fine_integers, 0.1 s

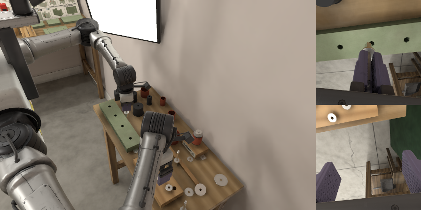R 350 -390 249, 0 0 -100, 0 -100 0, 94. L 438 -11 137, 0 0 -100, -31 -95 0, 7. Base. Camera 131 -699 842, 42 61 -67, 85 -53 6
35017,-39010,24853,-31409,-8,-25,9400,43791,-1093,13679,31001,-4902,33,705,0,0,0

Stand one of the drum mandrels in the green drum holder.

34991,-39003,24877,-31421,-7,-11,9400,42658,4504,12979,30803,-6259,-85,21,-12,2,0
